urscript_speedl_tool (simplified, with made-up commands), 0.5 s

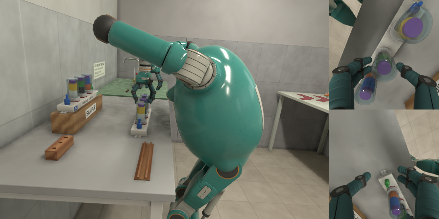R -61 233 1299, 0 100 0, 91 0 -40, 60, tips 0 -39 145, 12 38 147, -12 38 147. L -92 263 1052, 0 100 0, -88 0 -48, 53, tips 0 36 146, 12 -35 146, -12 -35 147. Base. Camera 386, 2 28 96, 100 -7 0

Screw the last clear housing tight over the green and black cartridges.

right: speedl(in_tool([0.000, 0.000, 0.000, 0.00, 0.00, 0.00]), a=5)
right: rq_move(133)
right: set_thumb([0.000, 0.000, 0.000])
right: set_index([0.000, 0.000, 0.000])
right: set_middle([0.000, 0.000, 0.000])
left: speedl(in_tool([0.000, 0.000, 0.000, 0.00, 0.00, 0.33]), a=5)
left: rq_move(170)
left: set_thumb([0.000, -0.005, -0.002])
left: set_index([0.000, 0.018, 0.000])
left: set_middle([0.000, 0.013, 0.000])
set_base([0.000, 0.000, 0.000])
